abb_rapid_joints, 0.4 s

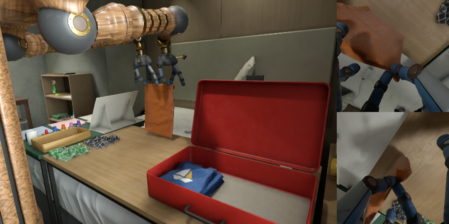R joints 3 99 -98 56 95 -85 -118, 852 81 372, 14 -2 -99, -98 15 -14, 0, tips 0 -7 179, 115 0 177, -1 13 178, -116 0 177. L joints 42 94 -86 83 89 -87 33, 825 263 372, 14 -2 -99, -98 14 -14, 2, tips 0 7 179, 116 0 177, 0 -14 179, -116 0 177. Torso joints 394. Base. Camera -184 -768 502, 75 63 -23, 64 -77 -4
T_ROB_R: MoveAbsJ [2.6,99.3,-97.9,56.3,94.9,-84.7,-118.0], vmax, fine, tool0;
T_ROB_R: g_MoveTo 0.0;
T_ROB_R: Set_thumb [0.0,-6.7,178.7];
T_ROB_R: Set_index [115.4,-0.1,176.8];
T_ROB_R: Set_middle [-0.7,12.6,178.3];
T_ROB_R: Set_ring [-115.7,0.0,177.0];
T_ROB_L: MoveAbsJ [41.6,94.0,-86.5,82.6,88.9,-87.2,32.8], vmax, fine, tool0;
T_ROB_L: g_MoveTo 1.9;
T_ROB_L: Set_thumb [0.0,7.4,179.2];
T_ROB_L: Set_index [115.9,-0.2,176.6];
T_ROB_L: Set_middle [-0.1,-14.1,179.5];
T_ROB_L: Set_ring [-115.6,0.0,177.0];
Set_torso [394.0];
Set_base [0.0,0.0,0.0];

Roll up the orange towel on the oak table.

T_ROB_R: MoveAbsJ [4.1,97.6,-97.9,59.9,93.9,-83.8,-115.8], vmax, fine, tool0;
T_ROB_R: g_MoveTo 0.5;
T_ROB_R: Set_thumb [0.0,8.1,169.3];
T_ROB_R: Set_index [115.1,-0.1,176.6];
T_ROB_R: Set_middle [-0.4,-7.8,165.9];
T_ROB_R: Set_ring [-115.6,0.0,177.1];
T_ROB_L: MoveAbsJ [42.3,92.2,-87.4,84.7,87.7,-86.9,34.1], vmax, fine, tool0;
T_ROB_L: g_MoveTo 0.0;
T_ROB_L: Set_thumb [0.0,-8.3,170.0];
T_ROB_L: Set_index [115.5,-0.1,176.8];
T_ROB_L: Set_middle [-0.3,8.8,165.6];
T_ROB_L: Set_ring [-116.5,0.0,177.1];
Set_base [0.1,0.1,0.0];
